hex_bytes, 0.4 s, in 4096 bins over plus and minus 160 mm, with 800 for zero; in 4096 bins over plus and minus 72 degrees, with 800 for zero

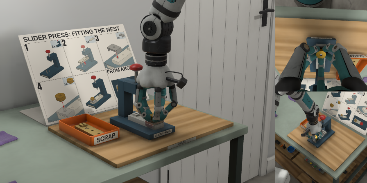R 46 407 1168, -2 100 2, -98 -2 20, 24, tips 0 -20 145, 19 -5 145, 11 16 145, -12 16 146, -20 -6 146. Base. Camera 475, 0 28 96, 100 1 0

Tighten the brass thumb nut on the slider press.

8008008007FB7FFD10F248008008008057EB8038008008008008008008087EA803800800800
